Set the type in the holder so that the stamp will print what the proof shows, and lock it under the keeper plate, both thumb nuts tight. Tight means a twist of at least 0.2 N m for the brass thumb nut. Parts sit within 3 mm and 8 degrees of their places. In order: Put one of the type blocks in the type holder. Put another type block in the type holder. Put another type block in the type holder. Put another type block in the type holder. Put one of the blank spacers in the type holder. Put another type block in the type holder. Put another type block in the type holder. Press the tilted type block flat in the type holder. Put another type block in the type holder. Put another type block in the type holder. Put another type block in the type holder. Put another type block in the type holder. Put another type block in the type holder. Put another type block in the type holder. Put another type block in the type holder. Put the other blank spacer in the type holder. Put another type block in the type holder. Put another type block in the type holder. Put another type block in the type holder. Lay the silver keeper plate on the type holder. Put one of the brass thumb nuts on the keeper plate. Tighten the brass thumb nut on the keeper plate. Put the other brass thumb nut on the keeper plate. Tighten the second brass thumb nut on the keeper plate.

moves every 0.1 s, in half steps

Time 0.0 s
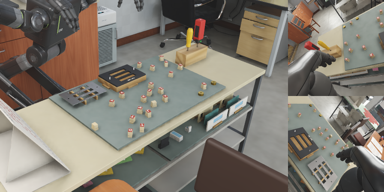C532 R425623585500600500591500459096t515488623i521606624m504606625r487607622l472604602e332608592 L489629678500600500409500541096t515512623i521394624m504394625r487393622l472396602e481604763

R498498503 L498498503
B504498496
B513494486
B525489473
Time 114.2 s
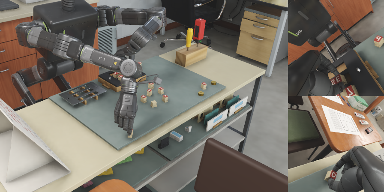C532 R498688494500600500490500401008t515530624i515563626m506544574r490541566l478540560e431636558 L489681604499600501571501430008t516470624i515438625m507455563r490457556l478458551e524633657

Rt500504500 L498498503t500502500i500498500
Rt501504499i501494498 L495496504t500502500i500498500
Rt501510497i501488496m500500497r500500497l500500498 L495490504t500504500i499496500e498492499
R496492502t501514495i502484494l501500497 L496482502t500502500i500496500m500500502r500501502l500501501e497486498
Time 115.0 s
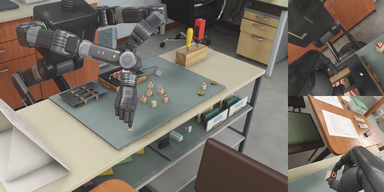C532 R498680495500600500495500400006t515531624i516560626m506544569r490540561l479540555e429631558 L491674606496600498574501433014t516474624i515432625m506457570r490459561l478460555e525630660

R494482541500462500500m500500497r500500497l500500498 L561496528478470517500m500500505e541520590
R496492553503450499500 L574496533471464520500m500500502l501500504e541524609
R495496570503434499500t502515495m500500497r500501497l500501498 L584496539466458521500m500500502r500500502e537530628
R496496584504418500500 L591498544461454521500m500500502e527538640
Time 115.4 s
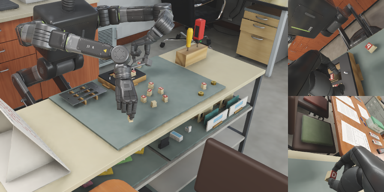C532 R498678507500600501533501406006t515531624i516560626m506544566r490541558l479541553e414622549 L506673612486596474589500455014t516474624i515432625m506457573r490459565l479461559e533634682

R495498593503408502500t502515496i502485495m500500497l500501498 L588500544459456517500r500501501e514538638
R496498596503404502500m500501498r499501499 L579498539461458514500r500501501e502534623
R494500595503404502500 L559500529469468509500e496526591
R495498593503404502500 L540498519478478505500
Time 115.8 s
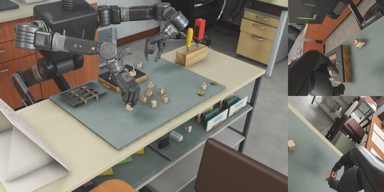C532 R497678526497600501584503446006t515532624i517560626m507545563r490542556l478541552e399621543 L521673618489585448598500480014t516474624i515432625m507457574r490460566l479461560e533641707

R495498593505404503500t502512496i501487495m500500499r500501499 L522498511489488503500
R497494594505404503500t502511497i501489496
R496492596503404502500t502510497i501490496e504530493
R496494596501404503500t501512497i501489497r500501500
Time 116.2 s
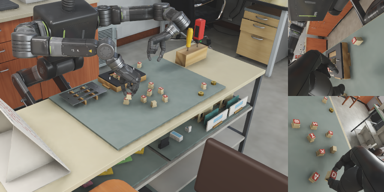C532 R496677542494600500600506501006t516531624i516560626m507545562r490543556l478541551e396627540 L523673619490583445599501483014t516474624i515432625m507457574r490460566l479461560e533642711

R495492597501404503500t502514496i502487496
R496494596501404503500t502515495i502485495
R496490596501404503500e556524515
R496482598500404504500t501513496i502486495e569512526
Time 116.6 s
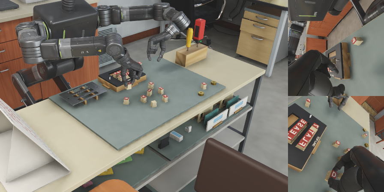C532 R494676564494600494572508569006t516532624i515560626m507545562r490543556l478541551e403632541 L523673619490583445599501483014t516474624i515432625m507457574r490460566l479461560e533642711

R495474597498404503500t501512496e574504533
R495470597499404502500e583502541
R494476595499404502500t501513496e581500547 L497498501
R493488596499404502500t501515496i502485495e580500553
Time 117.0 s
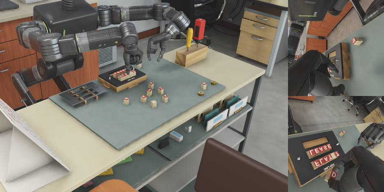C532 R494671583499599489513511599006t516531624i516560626m507545562r490543556l478541551e418632549 L523673619490583445599501483014t516474624i515432625m507457574r490460566l479461560e533642711

R492498594497406501500t501516495
R493498596497404501500
R493498589496412500500i503484494
R493498577498422499500t502514496e556484562
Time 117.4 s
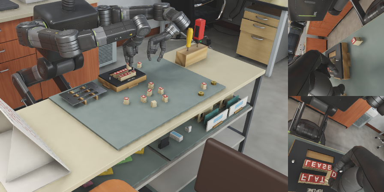C532 R493671602506599489452513587006t515532624i516560626m507545562r490543556l478541551e433633561 L523673619490583445599501483014t516474624i515432625m507457574r490460566l479461560e533642711

R493504561498438499500e540476553
R494512541498458499500e526486537
R495524523500476500500t501516495
R496538507
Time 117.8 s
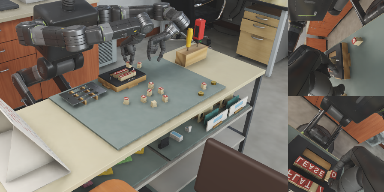C532 R492675609509599490430513570006t516531624i516560626m507545562r490543556l478541551e438630568 L523673619490583445599501483014t516474624i515432625m507457574r490460566l479461560e533642711

R497534501500498500500
hold
hold
hold
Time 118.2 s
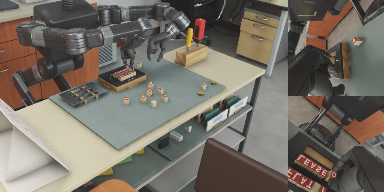C532 R492678609509599490430513570006t515531624i516560626m507545562r490543556l478541551e438633568 L523673619490583445599501483014t516474624i515432625m507457574r490460566l479461560e533642711

R497498501
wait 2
R498498499 L497498498
R499498497
hold
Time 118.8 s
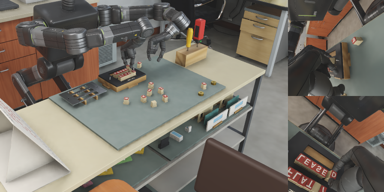C532 R492678609509599490430514570006t515531624i516560626m507545562r490543556l478541551e438633568 L523673619490583445599501483014t516474624i515432625m507457574r490460566l479461560e533642711

hold
hold
R496496500
R493496496500502500500
R490498494
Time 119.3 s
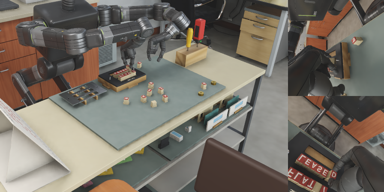C532 R492678608509599490431513571006t515531624i516560626m507545562r490543556l478541551e438633568 L523673619490583445599501483014t516474624i515432625m507457574r490460566l479461560e533642711

R491500495
R497504498
R497506501
R495506501502500501500
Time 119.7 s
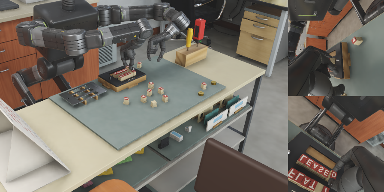C532 R492679608509599490431513571006t515531624i516560626m507545562r490543556l478541551e438634567 L523673619490583445599501483014t516474624i515432625m507457574r490460566l479461560e533642711

R495502501
R496500500505500503500
R499500497512500512500
R503502495516500517500
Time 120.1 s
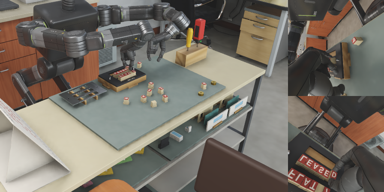C532 R491680608504600496431506572006t515531624i516560626m507545562r490543556l478541551e438636567 L523673619490583445599501483014t516474624i515432625m507457574r490460566l479461560e533642711

R503504495513500513500
R499504497507500507500
L496496500
hold
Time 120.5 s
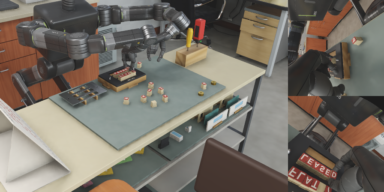C532 R492681608499600501431499572006t515531624i516560625m507545562r490543556l478541551e440638569 L523673619490583445599501483014t516474624i515432625m507457574r490460566l479461560e533642711

hold
hold
R498498499t502511497i501489497
R497500501t500503499i500497499
Rt500499500i500501500
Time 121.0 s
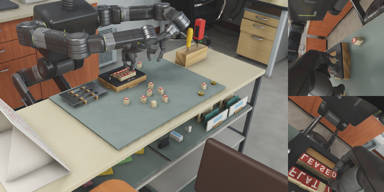C532 R492681608499600500430499572007t515531624i515561626m507545562r490543556l478541551e440638569 L523673619490583445599501483014t516474624i515432625m507457574r490460566l479461560e533642711

Rt500498500
Rt500498500i500502500
R495496501t500498500i500502500e500492500 L497498501
R495490501t500495500i500506500m500500502r500499502l500500502
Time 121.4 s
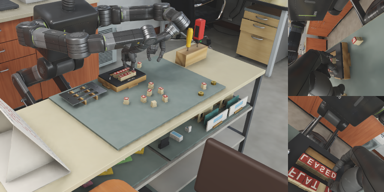C532 R492681608499600500430499572011t515528624i516563626m507545562r490543556l478541551e440638569 L523673619490583445599501483014t516474624i515432625m507457574r490460566l479461560e533642711

R495480501t500496500m500499505r500497503
R496466502t500498500i499504500m500497506r500497505l501498505
R498460499500502500500t500501500m500498508r500499506l500499503
R508472484500516500500t500501500m500500506r500500505l500500503
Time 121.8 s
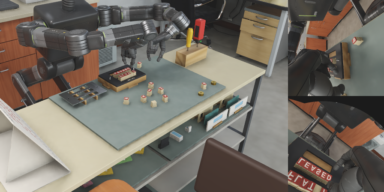C532 R492675608499600500431499573015t515525624i515568626m507542570r490540562l478540556e440635569 L523673619490583445599501483014t516474624i515432625m507457574r490460566l479461560e533642711

R520492463500532500500l500499504
R534504441500550500500r500500502l501499503e489502487
R544502424498566499500m500500502r500500502l501499502e491500485
R549498415498574499500e488500486
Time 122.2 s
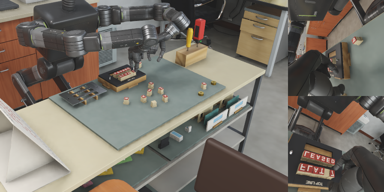C532 R500675595499600500463499593015t515526624i515568626m507543573r490540565l479539559e438635567 L523673619490583445599501483014t516474624i515432625m507457574r490460566l479461560e533642711

R550500414499576497500e492504486
R553510413499578497500e496510488
R553522413498576499500e496514495
R549532420498570499500
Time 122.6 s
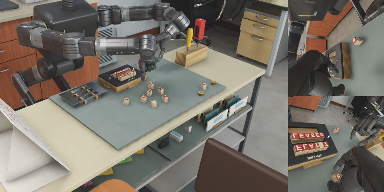C532 R511678578499600501515500599015t515526624i515568626m507543574r490540566l479539559e436636564 L523673619490583445599501483014t516474624i515432625m507457574r490460566l479461560e533642711

R539534432499560497500
R527528451499544497500
R517516468498528499500
R509504485498514499500
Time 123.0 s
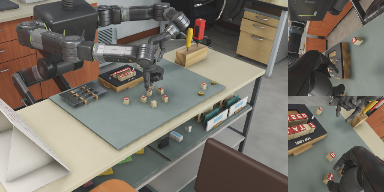C532 R517683569499600501542500591015t515526624i515568626m507543574r490540566l479539559e436640563 L523673619490583445599501483014t516474624i515432625m507457574r490460566l479461560e533642711

hold
hold
hold
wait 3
R493498503
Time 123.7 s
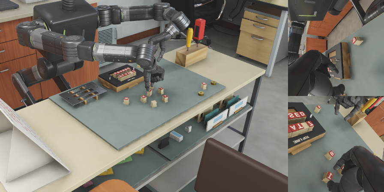C532 R518683568500600500543500590015t515526624i515568626m507543574r490540566l479539559e436640564 L523673619490583445599501483014t516474624i515432625m507457574r490460566l479461560e533642711

hold
hold
hold
R496514502t500505500i500493499
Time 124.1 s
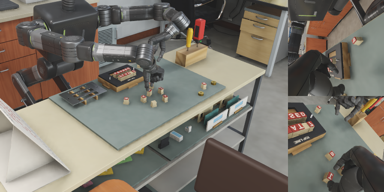C532 R517683569500600500543500591015t515526624i515568626m507543574r490540566l479539559e436640563 L523673619490583445599501483014t516474624i515432625m507457574r490460566l479461560e533642711

R498528503
R496526502
R497510501t500504500i500496500
Rt500501500i500499500
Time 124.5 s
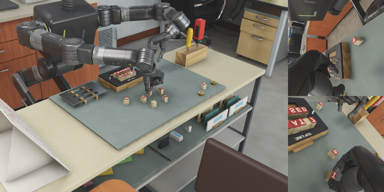C532 R518688569500600500543500591007t515530624i515562625m507543574r490540566l479539559e436642563 L523673619490583445599501483014t516474624i515432625m507457574r490460566l479461560e533642711

Rt501507498i501493498m500500498r500500499l500500499
Rt501513496i502487496m500500497r500500497l500500497
R495494501t501514495i502486495m500500497l501500497
R495470501t501515495i502485495m500500497r500500497
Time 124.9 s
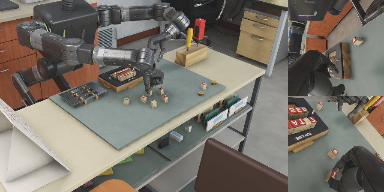C532 R517687569500600500542500591005t515532624i516561625m507543571r490540563l479539557e436642563 L523673619490583445599501483014t516474624i515432625m507457574r490460566l479461560e533642711

R495446501500502500500m500500497r500500497l501501498
R489446507500512500500m500500497l500500498e482468484
R480460514501522498500m500500497r500500497l500500498e454472456
R467468520503534499500m500500497l500500498e425474438
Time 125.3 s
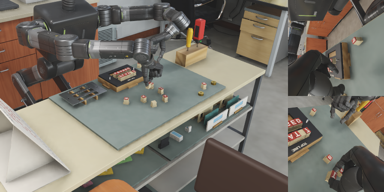C532 R515678571500600500552500586005t515532624i516561625m507543567r490540560l479539554e431636558 L523673619490583445599501483014t516474624i515432625m507457574r490460566l479461560e533642711

R459468524504544498500m500500497r500501497l500501498e416468437
R453466530502552497500e405456444
R447468538503562495500t502514496m500500497l500501498e405442456
R441472543505568496500m500501498r499501498e405418475
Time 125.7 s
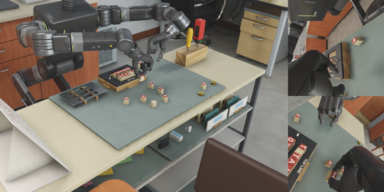C532 R506672577503600501580497559005t515532624i516560625m507544564r490541557l479541552e413627547 L523673619490583445599501483014t516474624i515432625m507457574r490460566l479461560e533642711

R441482543505568496500e419404498 Le500504496
R444492541503562495500e436400517
R448496539503558495500m499501499r500502499l500501499e455394538
R450500535502556497500
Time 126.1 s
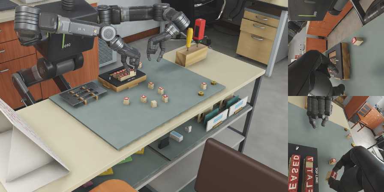C532 R495671584507600501598493520006t515532624i516560625m506545563r490543556l478541551e399606549 L523673619490583445599501483014t516474624i515432625m507457574r490460566l479461560e533643711

R454496533502554497500e483400567
R454498533502554497500e489434552
R451500534502556497500e496472526
R446500539500566496500e509496508
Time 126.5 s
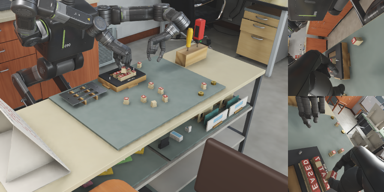C532 R486671591509600498598491482006t515532624i516560625m506545562r490543555l478542550e395592559 L523673619490583445599501483014t516474624i515432625m507457574r490460566l479461560e533643710

R441496543499574495500e527496514
R440496545499574495500e542480539
R443498543496570495500e556484543
R456504534497554498500e558502528
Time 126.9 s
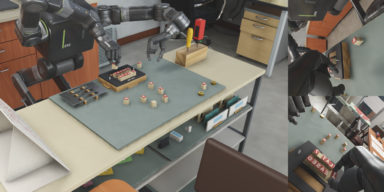C532 R475671599511599491578486439006t515532624i516560625m506545562r490543555l478542550e402589565 L523673619490583445599501483014t516474624i515432625m507457574r490460566l479461560e533643710

R470516522498536499500e553522509
R482530510500520500500e546526502
R491540504e538524500
R496528502
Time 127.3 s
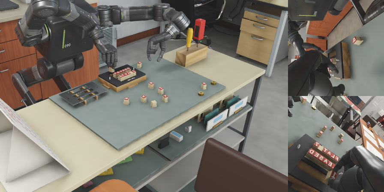C532 R472677601511599490570485430006t515532624i516560625m506545562r490543555l478542550e410593566 L523673619490583445599501483014t516474624i515432625m507457574r490460566l479461560e533643710

R497512501501500503500
hold
R497498501
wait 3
R498498499
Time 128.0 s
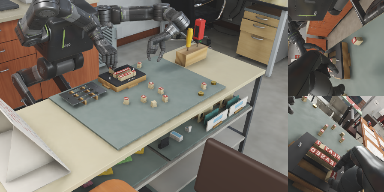C532 R472678601509599490570486430006t515532624i516560625m506545562r490543555l478542550e412594566 L523673619490583445599501483014t516474624i515432625m507457574r490460566l479461560e533643710

R501498498
hold
hold
hold
R496500500499500497500
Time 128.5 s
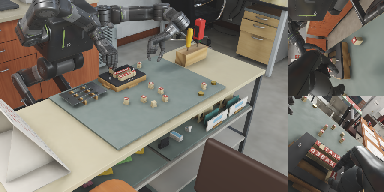C532 R472678601509599490570486430006t515532624i516560625m506545562r490543555l478542550e412594566 L523673619490583445599501483014t516474624i515432625m507457574r490460566l479461560e533643710

R493504496
R491506495502500497500
R493506496
R496504500
